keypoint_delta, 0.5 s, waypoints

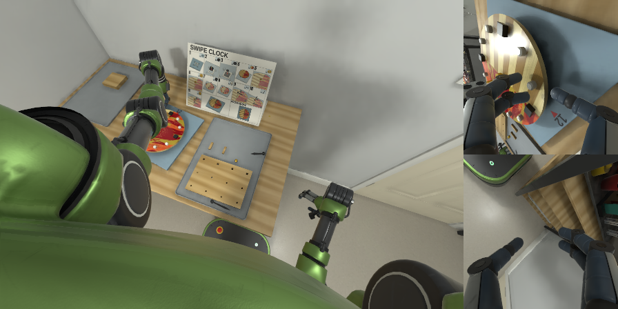R 357 851 180, -25 91 35, -52 -42 74, 56, tips 0 -37 145, 12 36 147, -12 36 147. L -358 707 621, -10 79 -61, 14 62 77, 36, tips 0 23 129, 12 -37 147, -12 -23 131. Base. Camera 1604, 0 89 46, 100 0 0

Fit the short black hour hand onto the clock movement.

R501501499500501500496496506t500500500i500500500 L500496500499497496501503504t500500501i500501495m500500500 B500500500
